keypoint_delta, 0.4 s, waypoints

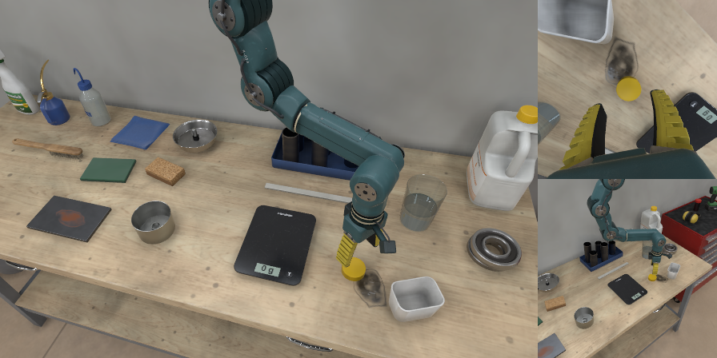R 169 738 476, 0 100 0, -83 0 -56, 70. Base. Camera 824, -4 72 70, 100 5 0

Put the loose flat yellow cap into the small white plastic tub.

R498571499496500498504500503 B499500500
